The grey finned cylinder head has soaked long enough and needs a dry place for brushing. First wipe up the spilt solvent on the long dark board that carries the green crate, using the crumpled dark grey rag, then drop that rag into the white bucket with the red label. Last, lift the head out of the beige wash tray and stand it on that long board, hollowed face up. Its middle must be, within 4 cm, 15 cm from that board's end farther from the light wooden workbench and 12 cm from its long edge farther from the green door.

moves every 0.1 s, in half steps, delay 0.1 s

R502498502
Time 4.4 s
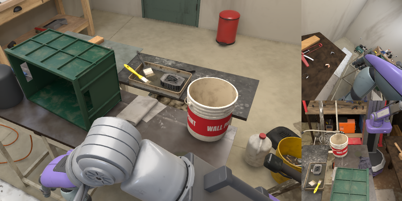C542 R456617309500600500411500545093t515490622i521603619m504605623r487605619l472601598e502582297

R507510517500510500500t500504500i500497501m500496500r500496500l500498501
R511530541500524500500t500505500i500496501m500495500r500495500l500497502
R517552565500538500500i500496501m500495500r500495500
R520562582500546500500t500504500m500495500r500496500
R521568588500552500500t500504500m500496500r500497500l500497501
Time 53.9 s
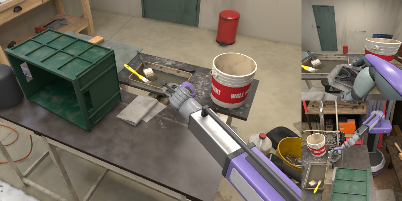C542 R521690467467577555575486565080t515505623i521594622m503606623r487596620l472595602e531659398

R498496396498522506500
R498496396498522506500
R498496394498522504500
R498496394498522504500
R498496394498524506500
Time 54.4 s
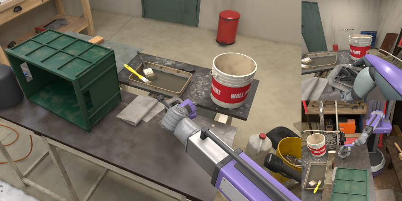C542 R520690440475576560587490549080t515505623i521594622m503606623r487596620l472595602e526658374

R498496396498522506500
R498498396498522504500
R498498398498522504500
R498498398498522504500
R498500398498522506500
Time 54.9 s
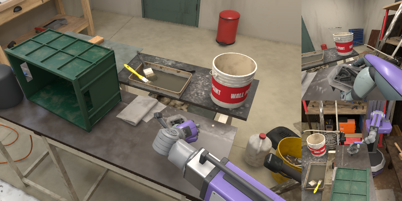C542 R520690416483576563594494532080t515505623i521594622m503606623r487596620l472595602e522657357

R499510408498520506500
R500524422496518504500
R500544448496512502500
R500556476
R500550494
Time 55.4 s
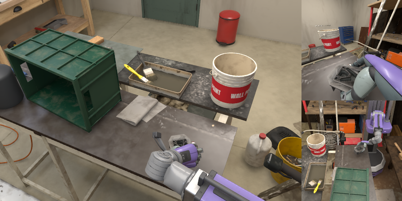C542 R519698396490576564598498518080t515505623i521594622m503606623r487596620l472595602e518663342

R502536498
R502526498
R502520498
R502510500
hold
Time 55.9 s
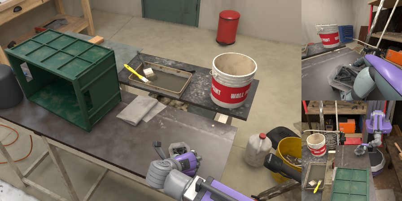C542 R519706396490577564598498518080t515505623i521594622m503606623r487596620l472595602e518669342

hold
hold
hold
hold
R502498500i499489502m502480502
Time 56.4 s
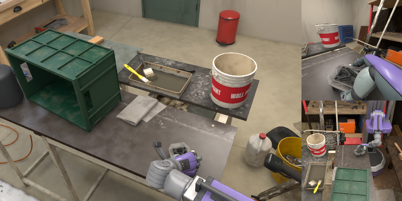C542 R520706396490577563598498518080t515505623i521594622m503606623r487596620l472595602e518669342

hold
hold
hold
R500500500
hold
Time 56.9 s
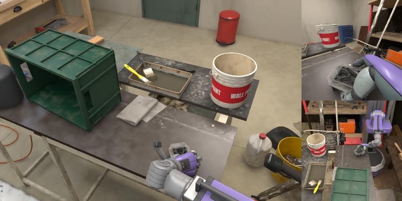C542 R520706396490577563598498518080t515505623i521595622m503606623r487596620l472595602e518669342

Rt501516499i499495501m501490501
Rt500499500i499500500m499500500
R502498502i500501500m500501500r500501500
R502496502m500501499l500501500
R502496500t501501500i500501500m500502499r500502500l500502499
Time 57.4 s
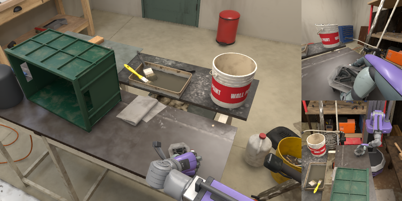C542 R520705397490577563598498518084t514502622i521596621m502606623r487597620l472596602e518669342

R502496500t501500500m500502499r500502500
R502480500t501496500i500504499m500505497r500504500l500504498
R502454500t501488499i500507498m501508495r500508499l500505497
R507430509498496498500t501483497i500509496m501510493r500511497l500506496
R518418527492488493500t501486496i500509495m501509493r501510496l500508494
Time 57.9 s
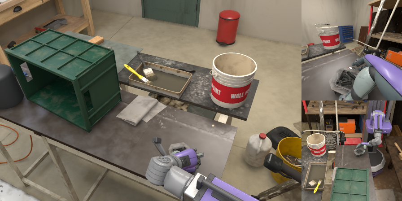C542 R520697397490577563598497519093t515490621i521603619m503615617r487607619l472602598e519662342

R532420549485478489500t500493497m501505496l500505496
R543426567479468486500t500499499i500503498m501501500r500502499
R550432578477462484500i500501499m500499502r500499500
R552434582475462482500i500500499m500498502l500500501
R552436582475462480500m500497502
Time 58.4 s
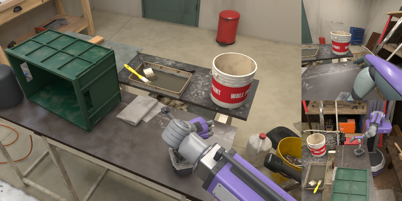C542 R530678413485589543588492546093t515484619i521609616m504619615r488611616l472607594e531643358

R552434584475460480500
R552434584475460482500m500497502
R552436582475462482500m500497502
R552438584477462482500m500497502
R552442586477464482500m500497502
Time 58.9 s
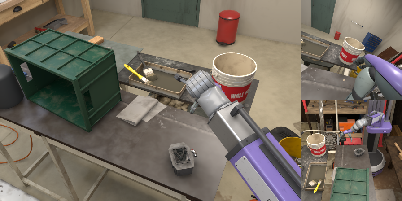C542 R544662434491598516565494576093t515484619i521609616m504614618r488611616l472607595e544624382

R554452588481468485500
R557464591485474487500m500498501
R559476591489482491500
R559488593492488493500
R559500593496492496500
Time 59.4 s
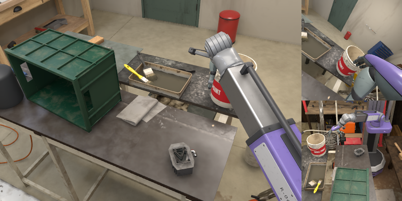C542 R559654457499600501547500588093t515484619i521609616m504611619r488611616l472607595e557613408

R559508591
R561514591
R561516593
R561516593
R559516591
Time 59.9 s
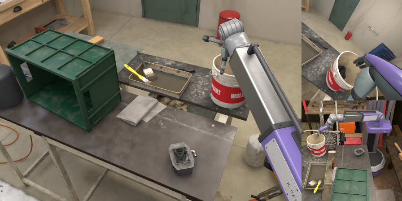C542 R575657482500600500545500589093t515484619i521609616m504611619r488611616l472607595e570614432

R554516582
R545512568
R531508544
R513504519
hold
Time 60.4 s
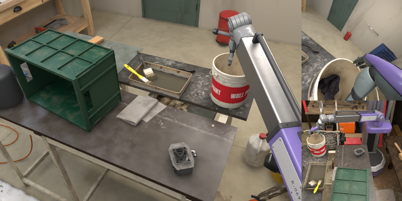C542 R585660497500600500545500589093t515484619i521609616m504611619r488611616l472607595e578616446

hold
R498498496500500500500
hold
R498512498
R498538500
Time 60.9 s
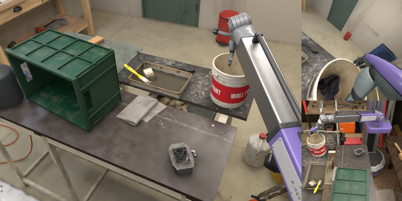C542 R584661497500600500546500589093t515484619i521609616m504611619r488611616l472607595e578617446

R498564500
R498580500
R496582500
R496570498
R498546498
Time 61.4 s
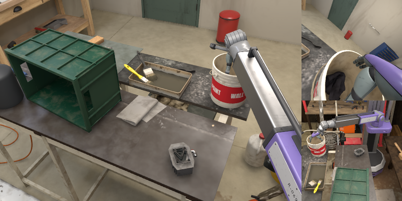C542 R584678497500600500545500589093t515484619i521609616m504611619r488611616l472607595e578631446

R500520498
hold
hold
hold
hold
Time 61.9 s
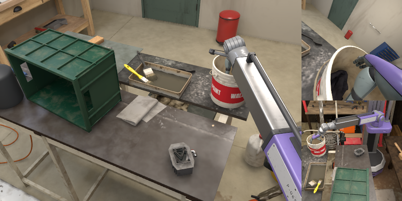C542 R584683497500600500546500589093t515484619i521609616m504611619r488611616l472607595e577637446

R498496496
hold
hold
hold
hold
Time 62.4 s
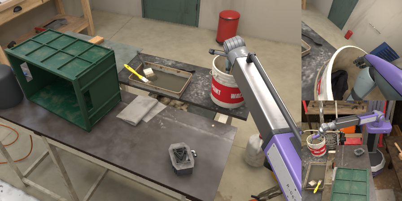C542 R584683497500600500546500589093t515484619i521609616m504611619r488611616l472607595e577636446

Rt500497498i500503498m500503498r500504498l500504497
Rt499493497i500507495m500507495r500507495l500505496
Rt498490496i500510493m500509493l499508493
Rt500490493i500511492m500509493r500507494
Rt501490492i500511491m500510492r500509493l498507493
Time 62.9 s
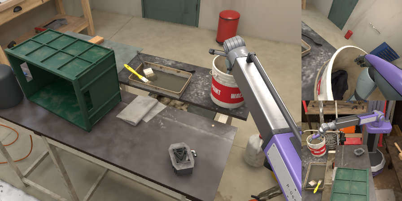C542 R584683497500600500546500589093t514473615i522620608m504621612r488619611l471614588e577636446

Rt502490491i500510491m500510492r500511492l498507492
Rt501492492i500507493m500508493r500509493
Rt501490491i500507493m500507494r500507494l499504494
Rt501488490i500507494m500507495r500505496l499502497
Rt502487489i501507494m500507495r499506494l499502496
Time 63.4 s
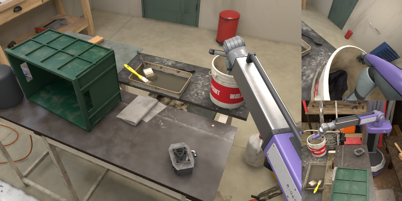C542 R584683497500600500546500589093t514471611i520627601m504628605r488628603l469621581e577636446

Rt502485487i501508494m500508494r499507493l498504494
Rt502483486r499508493l499503495
Rt503481484i502509494m499509495r499508493l499503496
R500480498t504479482i502509493m499509495l499503496
R500452498t504478480m499509494r499509493l499503495
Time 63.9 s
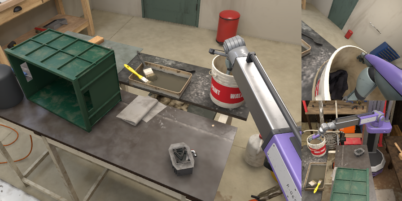C542 R583683497500600499546501589093t513473612i521628601m504629604r488630601l469622579e577636446

R495428490t505475477i502509492m499509494l499503496
R486416477t505474475i502509492m499509494r498509493
R469434454t505472473m499510494r498509492l499503496
R453464428t506471470i502509491l499503495
R442486411t506469468i502510491m499510493r497509491l498503494
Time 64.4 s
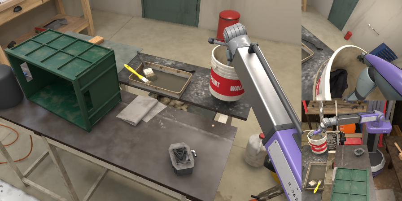C542 R578667488500600500546500589093t513474613i521629600m504630604r488630601l468623578e572622438

R439494407t507469467r497510491
R439496407t508469466i502510491m499511493r497510490l498504494
R439498407t509469464i502511490l498504493
R439498407t510468464r497511490
R439498407t512468463i503511489m499512492r497511490
